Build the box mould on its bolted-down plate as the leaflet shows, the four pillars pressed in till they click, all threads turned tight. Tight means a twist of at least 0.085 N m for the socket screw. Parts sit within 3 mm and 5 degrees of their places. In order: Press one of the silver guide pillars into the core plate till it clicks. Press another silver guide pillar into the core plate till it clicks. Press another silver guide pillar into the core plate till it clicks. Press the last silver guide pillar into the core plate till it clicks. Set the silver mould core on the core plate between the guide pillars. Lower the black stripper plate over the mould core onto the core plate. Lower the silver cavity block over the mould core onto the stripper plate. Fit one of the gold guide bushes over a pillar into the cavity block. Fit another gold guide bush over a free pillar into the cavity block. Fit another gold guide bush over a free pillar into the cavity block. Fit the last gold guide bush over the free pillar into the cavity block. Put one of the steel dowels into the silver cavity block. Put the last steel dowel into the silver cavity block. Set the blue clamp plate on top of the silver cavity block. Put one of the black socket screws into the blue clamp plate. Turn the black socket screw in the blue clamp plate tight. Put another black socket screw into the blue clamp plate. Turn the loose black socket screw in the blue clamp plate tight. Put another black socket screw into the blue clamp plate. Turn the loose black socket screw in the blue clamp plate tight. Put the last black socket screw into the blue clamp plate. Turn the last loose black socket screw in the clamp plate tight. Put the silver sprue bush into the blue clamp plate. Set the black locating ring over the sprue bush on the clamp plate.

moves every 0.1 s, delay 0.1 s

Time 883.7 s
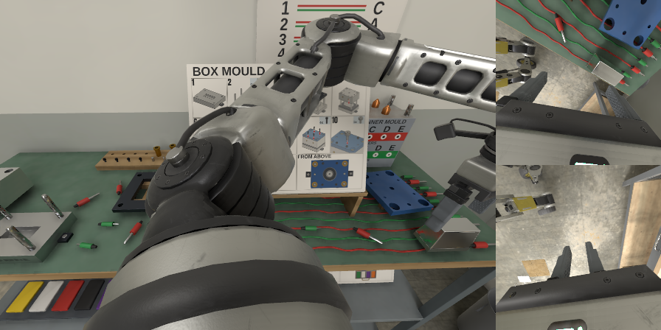C537 R590562180500600500599500517027e560521116 L599580314500600500594500535110e534517344 E580536

L535513515500514500500
L537514517500516500500
L529516513500515500500
L519516508500512499500
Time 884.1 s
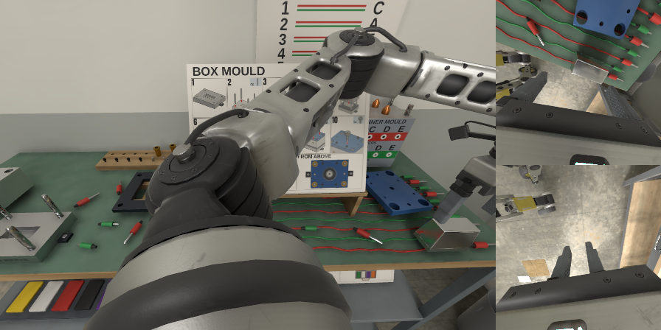C537 R590562180500600500599500517027e560521116 L611585320499600500598501517110e543522339 E580536

L510511504
L503504502501502499500
hold
hold
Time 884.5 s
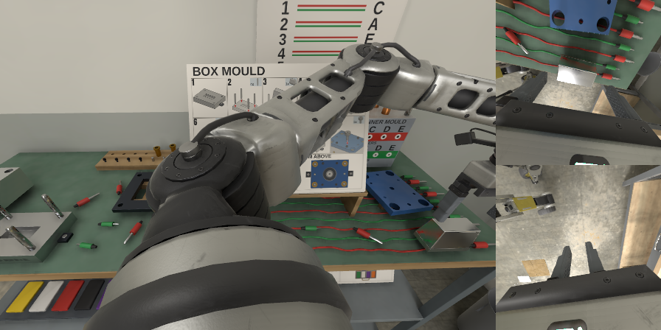C537 R590562180500600500599500517027e560521116 L617590322500600500600500506110e547525337 E580536

hold
L499509500e500500500
L498519500500501500500e500505501
L498525500e501509501
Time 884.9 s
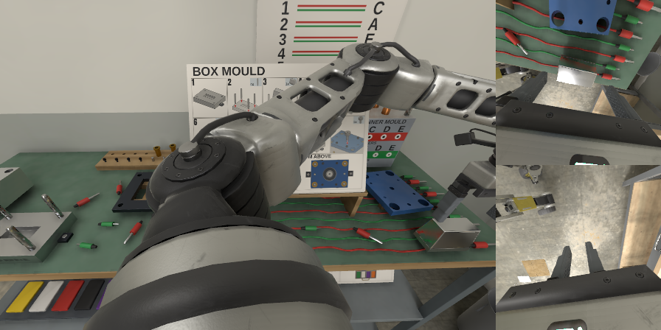C537 R590562180500600500599500517027e560521116 L616591322500600500600500506110e547525337 E580536

L499526501e502510500
L500527500
L500527500
L500525500
